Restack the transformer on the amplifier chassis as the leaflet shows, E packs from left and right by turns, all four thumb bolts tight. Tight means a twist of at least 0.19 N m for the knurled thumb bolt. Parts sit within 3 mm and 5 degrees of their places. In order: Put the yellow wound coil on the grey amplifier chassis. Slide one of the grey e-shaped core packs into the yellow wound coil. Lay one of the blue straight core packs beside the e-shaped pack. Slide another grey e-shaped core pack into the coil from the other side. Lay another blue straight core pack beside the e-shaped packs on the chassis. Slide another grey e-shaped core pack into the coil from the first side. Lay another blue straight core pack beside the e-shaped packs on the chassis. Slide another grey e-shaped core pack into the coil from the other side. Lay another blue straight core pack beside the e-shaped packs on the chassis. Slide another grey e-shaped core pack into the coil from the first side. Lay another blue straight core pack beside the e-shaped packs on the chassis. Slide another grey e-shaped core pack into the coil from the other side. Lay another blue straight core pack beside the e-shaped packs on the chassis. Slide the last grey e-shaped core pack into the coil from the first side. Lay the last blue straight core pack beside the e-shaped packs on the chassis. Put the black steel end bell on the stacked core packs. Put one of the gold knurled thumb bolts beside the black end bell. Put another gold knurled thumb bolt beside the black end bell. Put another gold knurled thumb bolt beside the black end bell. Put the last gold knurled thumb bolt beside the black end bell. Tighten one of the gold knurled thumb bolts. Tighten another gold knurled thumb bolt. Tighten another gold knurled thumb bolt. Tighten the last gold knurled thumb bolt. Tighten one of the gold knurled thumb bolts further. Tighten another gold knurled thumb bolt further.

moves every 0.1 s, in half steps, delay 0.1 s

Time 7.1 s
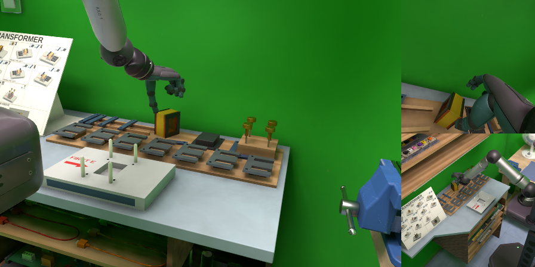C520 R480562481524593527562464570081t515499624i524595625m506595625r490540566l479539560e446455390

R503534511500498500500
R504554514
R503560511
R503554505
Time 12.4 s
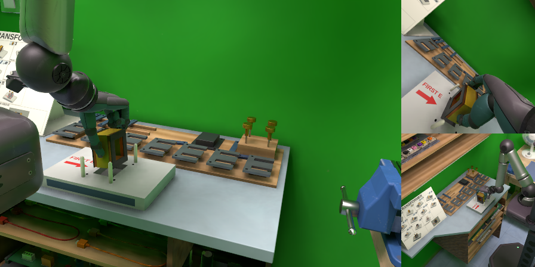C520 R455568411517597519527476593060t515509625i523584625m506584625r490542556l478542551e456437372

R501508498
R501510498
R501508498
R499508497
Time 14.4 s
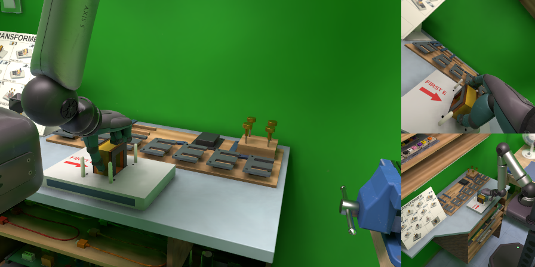C520 R456574410510594531529467590060t515509625i524584625m506585625r490543556l478542551e467451379

hold
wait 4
R501500498t501515499i499493500m500493499
Rt500499500i500499500m500499500
Rt500498500i500502500m500502500
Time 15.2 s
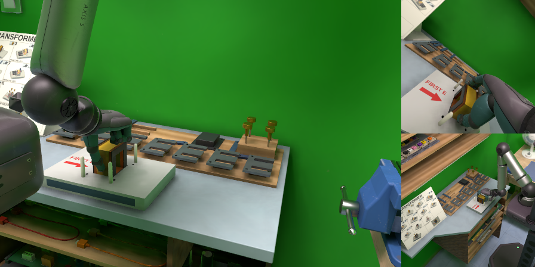C520 R456574411510595531529468590062t515508625i524585625m506585625r490543556l478542551e466450379

Rt500496500i500504500m500504500
Rt500493500i500507500m500507500r500499502l500499501
Rt500494500i500506500m500506500r500498504l500500503
Rt500498500i500502500m500502500r500499503l500499504
Rr500499506l501497504
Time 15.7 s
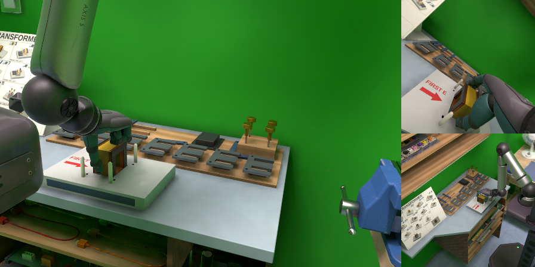C520 R456574410510595531529468590075t515501625i524591625m506592625r490542558l478541552e466450379

Rl501498505
Rr500499505
Rr500500502
Rr500500502l501500502
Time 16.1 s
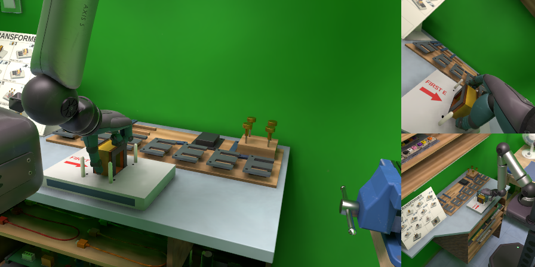C520 R456574410510595531529468590074t515502625i524591625m506591625r490540564l478539558e466450379

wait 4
R499500497
hold
hold
hold
R499478497t500494500i500507500m500507500
R501452498t501486498i500515499m500515500
R502418501
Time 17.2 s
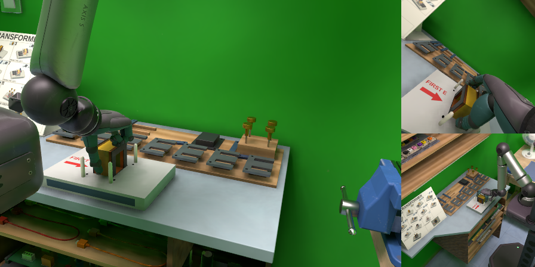C520 R456574410510595530529468590077t515501625i524592625m506592625r490541566l479539560e466449379

R507404511496500499500
R525426553483502494500
R541460598470504490500t500499500
R552488634461504489500
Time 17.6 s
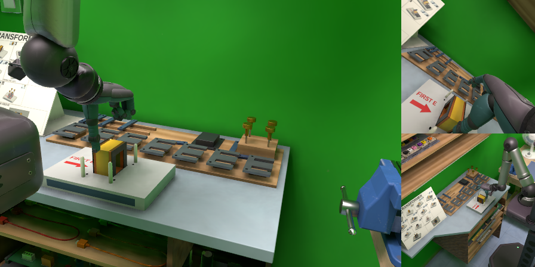C520 R457560413511595527529470591096t515488623i524606624m506606625r490541566l479539560e458432364

R552502642460504489500
R548526634461504489500
R542550620467502491500
R531574589475502492500
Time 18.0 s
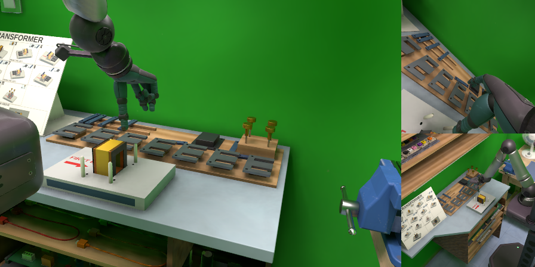C520 R467560437519598503531491595096t515488623i524606624m506606625r490541566l479539560e443432370

R521586556485500493500
R513578525493500496500
R509560505
R505534497
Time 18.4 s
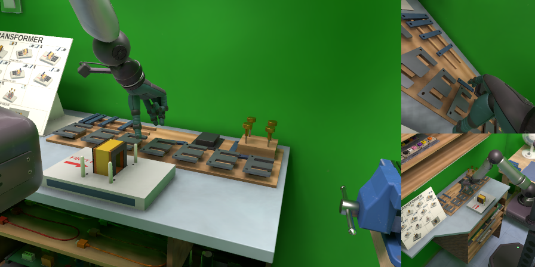C520 R471574449522597491531502595096t515488623i524606624m506606625r490541566l479539560e432447386

hold
hold
hold
hold
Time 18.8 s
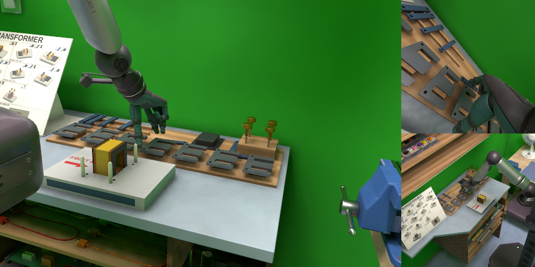C520 R472578449522597491531501595096t515488623i524606624m506606625r490541566l479539560e434450388

hold
hold
hold
R503500497
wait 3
Rt500508501i498509496m498507499
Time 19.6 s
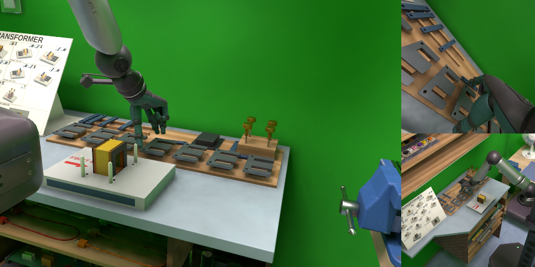C520 R472578449522597491531501595096t515488623i524606624m506606625r490541566l479539560e435450388

hold
hold
hold
hold
hold
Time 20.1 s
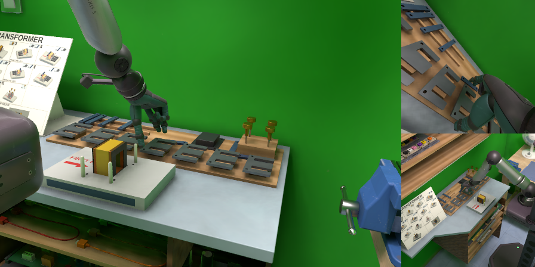C520 R472578449522597491531501595096t515496624i522614621m504613624r490541566l479539560e435450388

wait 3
R501512498
R503526499500502500500
R503532499
R501528498
R501516498
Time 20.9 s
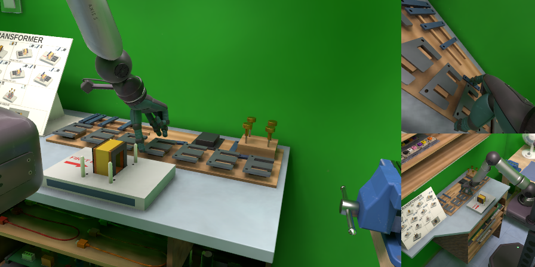C520 R472582449522597491532502595096t515496624i522614621m504613624r490541566l479539560e436453390

R501508498
R501500498501500498500
hold
hold
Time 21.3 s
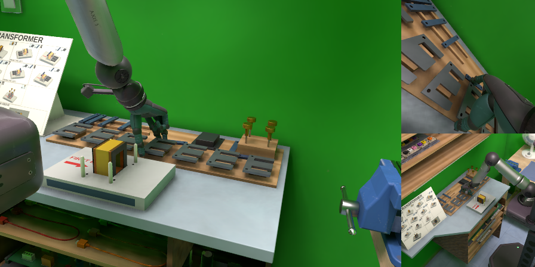C520 R472584450522597491532501595096t515496624i522614621m504613624r490541566l479539560e436454391

Rt500513500i499492503m500491501
Rt500515500i500493503m500486502
Ri500496502m500487502
Rt499518500i501499501m500487502
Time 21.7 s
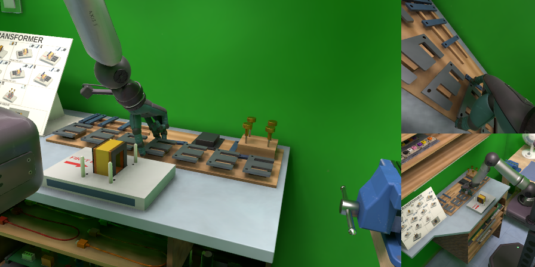C520 R472584450523597491532501595093t515501624i521610622m504608625r490541566l479539560e436454391

Rt498522500
Rt497523500
Rt497521500m500486501
Rt498519501
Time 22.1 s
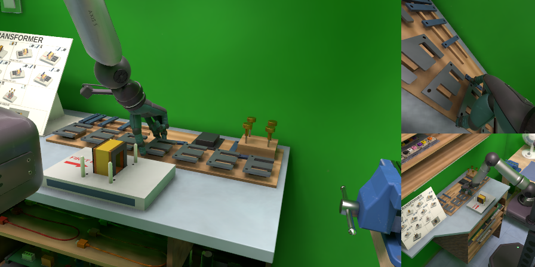C520 R472584449523597491532501595092t514502624i522611622m504608625r490541566l479539560e436454391

Rt499517501
hold
hold
R501482498
R501460498
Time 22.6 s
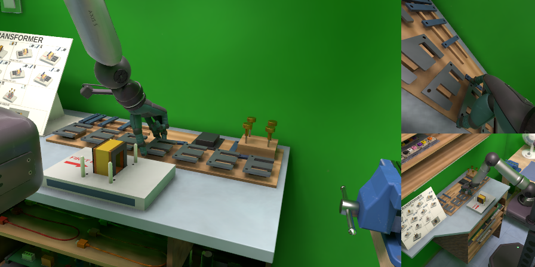C520 R472584449523597491532501595093t512502625i522611622m504608625r490541566l479539560e436454391

R503426499500500500500
R496402492
R469404473
R436424447
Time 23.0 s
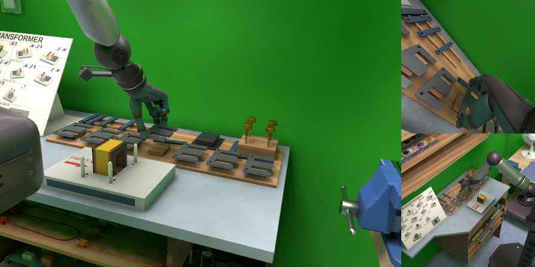C520 R472571449523597491532501595093t512502625i522611622m504608625r490541566l479539560e430448386

R405456424
R392480413e424460443
R386496405e428468444
R385500402e426474444
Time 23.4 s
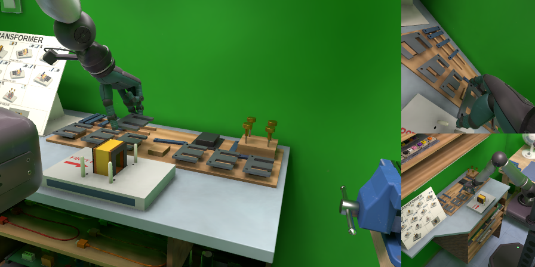C520 R455564436523597491532501595093t512502625i522611622m504608625r490541566l479539560e416438376

R385504402e420482442
R391512409e426492450
R421542433e455516495
R456570460e482540540
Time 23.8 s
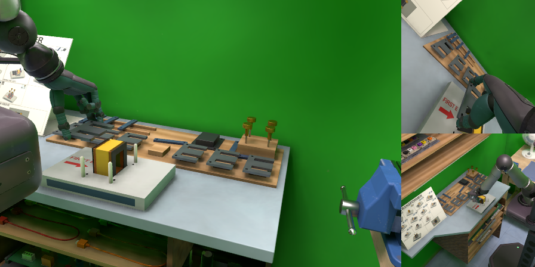C520 R434565420523597491532501595093t512501625i522611622m504608625r490541566l479539560e403434365

R487576483e500550561
R497560495499498502500e506544551
R501532498e505526529
Re501512511
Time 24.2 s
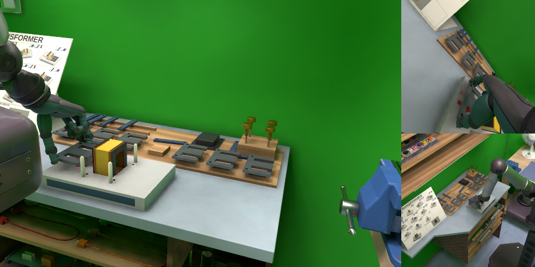C520 R431578417523597491531502595093t512501625i522611622m504608625r490541566l479539560e401441373

hold
hold
hold
R503502497501502498500
R503506497499502496500
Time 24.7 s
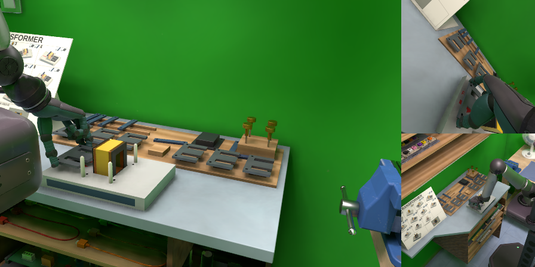C520 R431579417523597491531502595093t512501625i522611622m504608625r490541566l479539560e402442375

R506510496499502496500
R508508496
R510506495501502498500
R513502494
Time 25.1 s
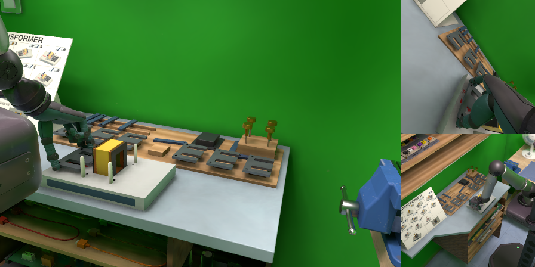C520 R432580417524596490532501595093t512501625i522611622m504608625r490541566l479539560e400444376

R513500494
R515498492501500504500
R517498493503500511500
R519498494505500516500
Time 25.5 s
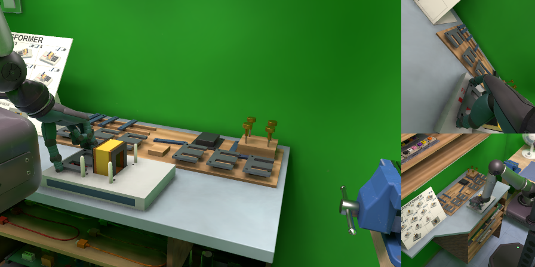C520 R434581416523597490533501595093t512501625i522611622m504608625r490541566l479539560e402444377

R518498491507500517500
R515498492506500515500
hold
hold
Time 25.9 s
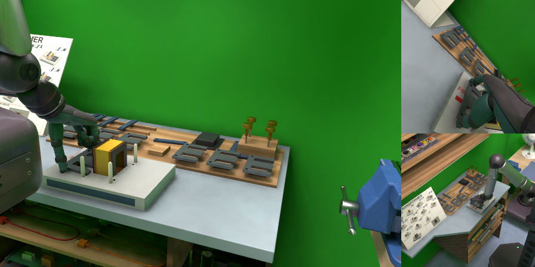C520 R436581415514599494532501595093t512502625i522611622m504608625r490541566l479539560e415442379

hold
hold
Rt502490499i501507497m500509498
Rt504492500i501505498m501512497
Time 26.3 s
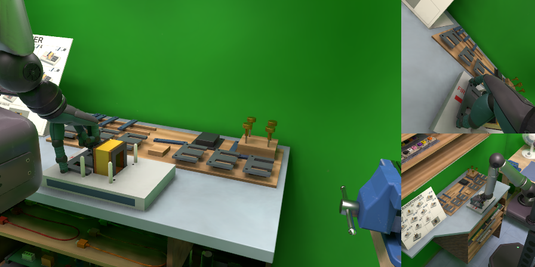C520 R436581415514599494532501595093t512501625i522611622m504608625r490541566l479539560e417442380

Rt506494500i502505497m501513496
Rt501492497i501507496m500506498
Rt498495498i500505497m500498501
Rt495496498i499501499m499495502
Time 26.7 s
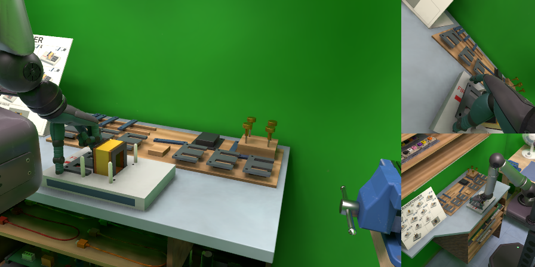C520 R436581415514599494532501595096t516492624i524618618m504620622r490541566l479539560e417442380

Rt498501500i499500500
Rt500503501m500498501
Ri500500501
Rt502502501i500501500
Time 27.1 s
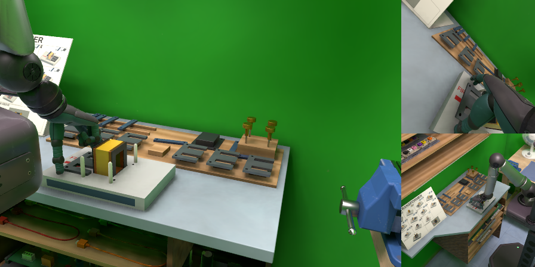C520 R436581415514599494532501595096t513491624i523620618m504615624r490541566l479539560e417442380

Rt501502501
hold
hold
R482500504
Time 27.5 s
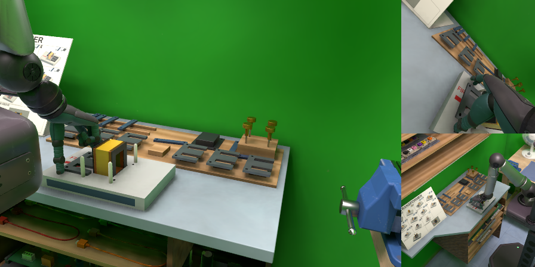C520 R436581415514599494532501595096t515493625i523620617m504615624r490541566l479539560e417442380

R463500509500498500500
R457498509497484491500
R468498506494470481500
R482498502493472483500t501500500
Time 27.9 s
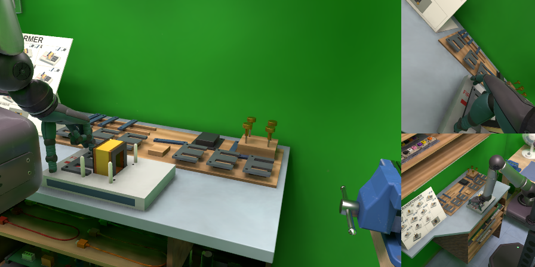C520 R431581417517598494527502596096t514494625i523620617m504615624r490541566l479539560e411442379

hold
hold
R503498497
hold
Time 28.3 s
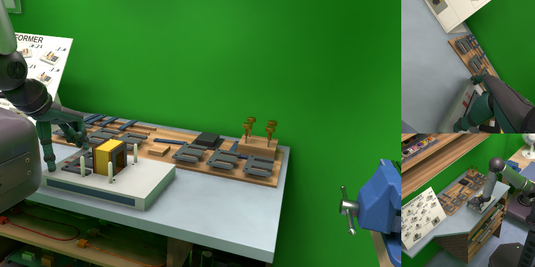C520 R430581417523597493518503598096t515494625i523620617m504615624r490541566l479539560e407443377

Rt500506500m500491502
Rt499513500m500486503
Rt499514500m500487502
Rt500512499m500486501
Rm500485501
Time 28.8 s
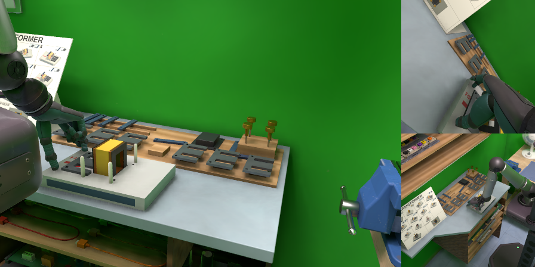C520 R430580417523597493518502598092t515505625i523620617m504605626r490541566l479539560e407443377

Rm500486500
Rt500501500m500488499
Rm501493498
R501500498500500500500m501502498
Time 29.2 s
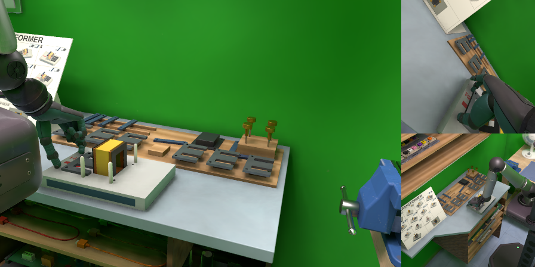C520 R430580417523597493518502598078t515512624i523620617m504589626r490541566l479539560e407443377

Rm501509499
Rt500501500m500509500
Rm499506501
Rt501502500
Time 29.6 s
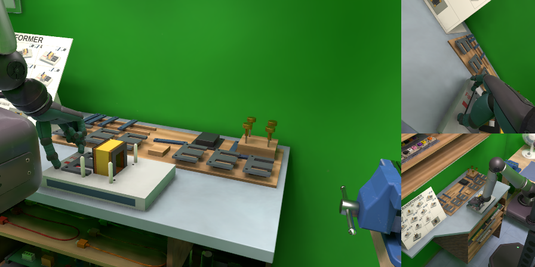C520 R430580417523597493518503598081t515511624i523620617m505594624r490541566l479539560e407443377

Rt501503500
hold
R501502496
hold
R501504496t502502501
R501498498t502503501m501499500
Rt503503501
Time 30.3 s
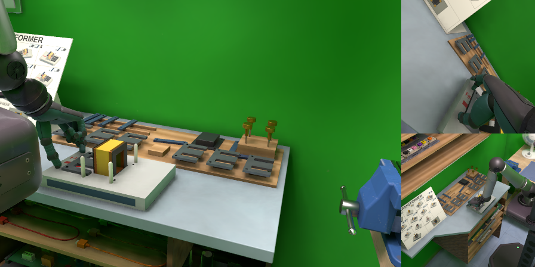C520 R430580417523597493518503598080t515514624i523620617m504596625r490541566l479539560e407443377

Rt503500500
Rt501496500
Rt500493499
Rt498491499
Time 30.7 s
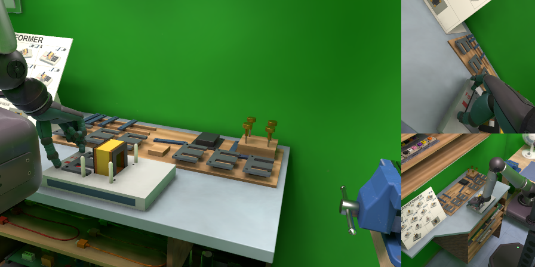C520 R430580417523597493518503598080t516513625i523620617m505596625r490541566l479539560e406443377

R506500496t497492498
R513498494t499500500
R520498492t500505500m499500500
R522498491t501506501
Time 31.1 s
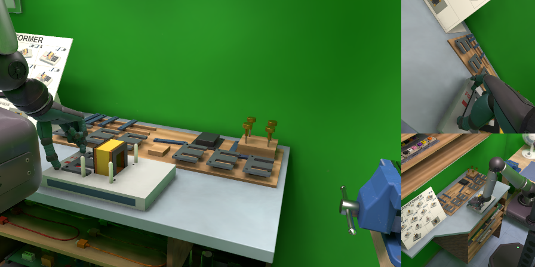C520 R431580417523597493518503598086t514506624i523620617m505596625r490541566l479539560e407443377

R525498489t501506500
R527498490t500507500
R527498490t498506500
R527498490t495505500m500501501
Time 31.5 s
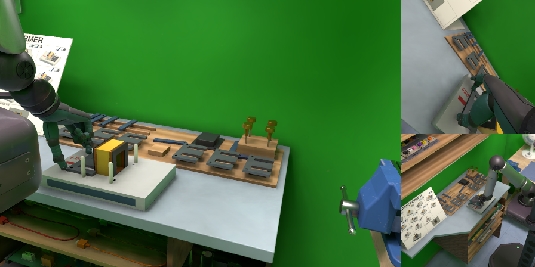C520 R434580415523597493518503598081t516512624i523620617m504596625r490541566l479539560e411442378

R527498490500502500500t493505499
R528496492t492506499
R526496492
R526496492500500500500m500499499
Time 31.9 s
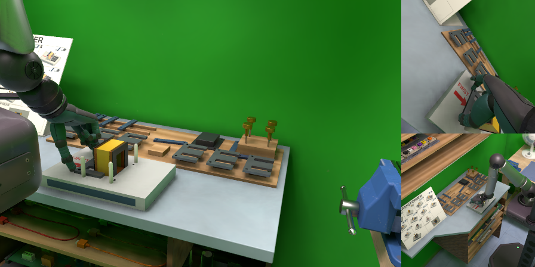C520 R439580414523597492519503598081t511512624i523620617m504597626r490541566l479539560e415442379

R522498492t500504500m500498499
R519498494t504503500m498497498
R515498494t507502500m497496498
Rt510502500m495495499
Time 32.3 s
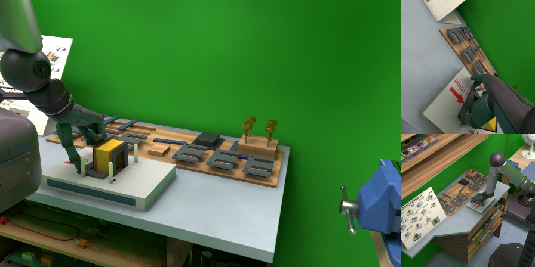C520 R442580413523597492518504598080t510514624i523620617m506597624r490541566l479539560e418441379

R508500496t511502500m494494501
Rt503503500m501502502
Rt499503500m504502502
Rt495504500m506504502
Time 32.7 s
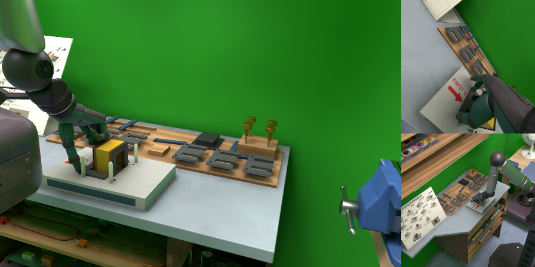C520 R443579413523597492519503598078t518513624i523620617m502592625r490541566l479539560e419441379

R496504501t493503499m507506501
R491504503t492504499m506507501
R489506503m503507500
R491504501t498502500m498503500
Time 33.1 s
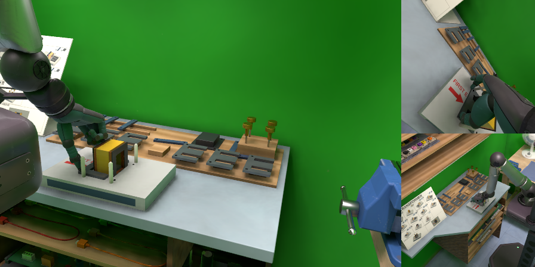C520 R442579413523597493519503598080t509515623i523620617m509599626r490541566l479539560e418441379

Rt504502500m496498499
Rt510501500m496496499
Rt514500501m497496500
Rt517499501
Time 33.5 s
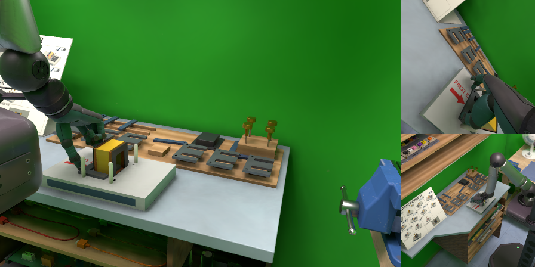C520 R441580413523597492519503598078t511516623i523620617m505598625r490541566l479539560e417441379

Rt509500500
R501498496t501500500
Rt494501500
R501498498
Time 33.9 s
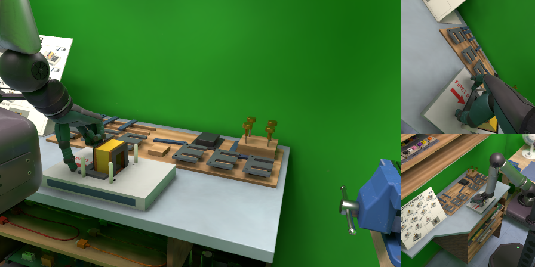C520 R441580413523597492519503598078t522515624i523620617m504596626r490541566l479539560e417441379

R500498500t496501500
hold
Rt499500500
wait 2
R506500496499498502500
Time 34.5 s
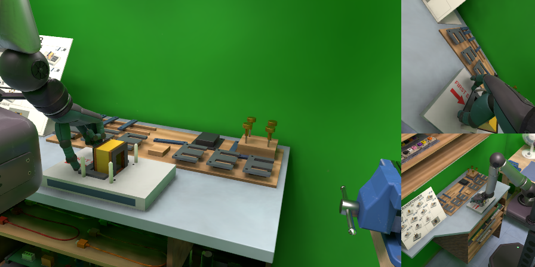C520 R441580414523597492519503598077t517516624i523620617m504596626r490541566l479539560e417441379

R509500492499496502500
R511500491500494500500
R511500491t498500500
R506500494502496501500t497501500
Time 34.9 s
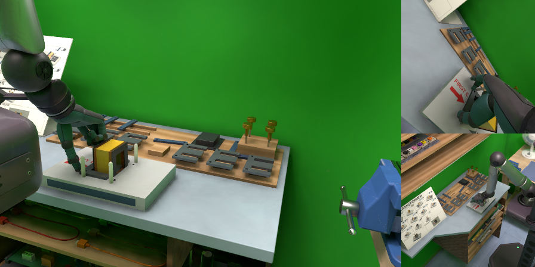C520 R442580413523597493517504599078t517516624i523620617m504596626r490541566l479539560e419441379

Rt495501499
Rt495501499
Rt495501499
Rt497500500
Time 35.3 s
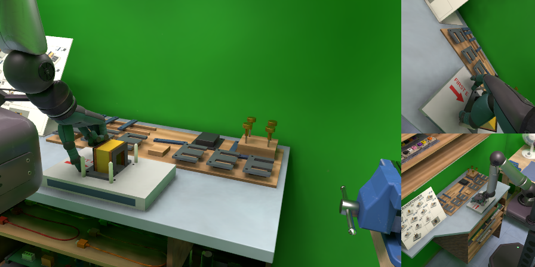C520 R442580413523597493515503599076t513517623i523620617m504596626r490541566l479539560e421441380

Rt500500501
R503498499500502500500t505499501
R503498499500504500500t507499501
R501500498500506500500t508499500
R501500498500506500500t504499500
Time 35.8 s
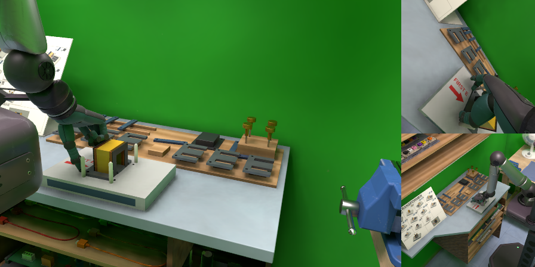C520 R443580413523597493516503599077t515516624i523620617m504596626r490541566l479539560e421441380

Rt500500499
Rt498500500
Rt498500500
R501498498
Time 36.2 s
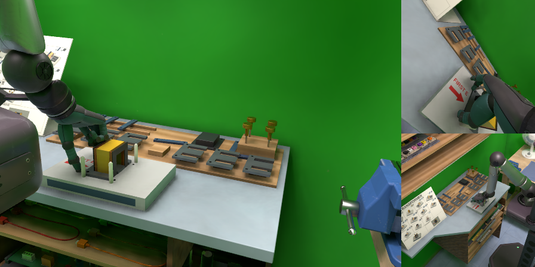C520 R443580413522597492519503598077t517516624i523620617m504596626r490541566l479539560e420441380

R499496497t498490501i501482508m503496500
R491482501i501474508
R484462503m502496499
R488428504i500484502m500495500
R500402506i500495500m500495500
